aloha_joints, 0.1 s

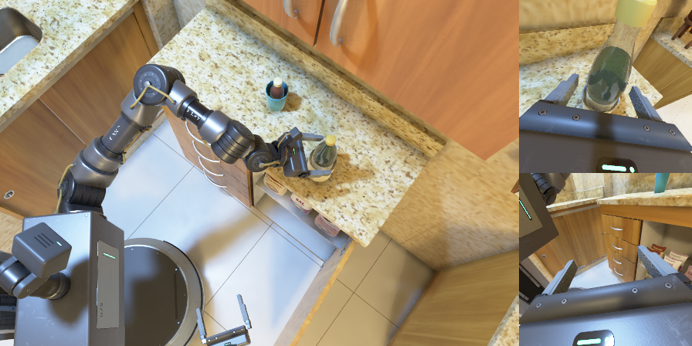R joints 45 44 -37 120 -52 30 -121, 414 -81 747, -19 97 -14, 97 20 10, 110. L joints 130 33 -119 95 -52 -24 -29, 738 275 920, 89 5 -45, 6 -100 0, 92. Torso joints 506. Camera 522 -122 1999, 4 32 -95, 99 -11 0
[2.263, 0.572, -2.072, 1.652, -0.914, -0.420, -0.503, 0.84, 0.793, 0.762, -0.640, 2.096, -0.905, 0.515, -2.114, 1.00, 0.506]

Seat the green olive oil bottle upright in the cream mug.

[2.356, 0.602, -2.053, 1.787, -1.017, -0.408, -0.399, 0.84, 0.794, 0.762, -0.639, 2.098, -0.905, 0.515, -2.111, 1.00, 0.506]
